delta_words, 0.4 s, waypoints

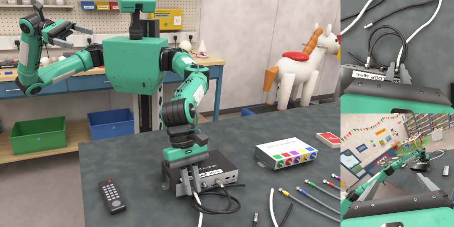R -330 114 956, 94 19 -29, -34 31 -89, 110. L 67 452 539, 21 92 -32, -93 9 -36, 16. Camera 492, 1 40 92, 100 -1 0

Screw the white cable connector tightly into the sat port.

R right 0 tipaway 0 L left 4 up 2 tipaway 2 cw 1 tipright 11 close 8
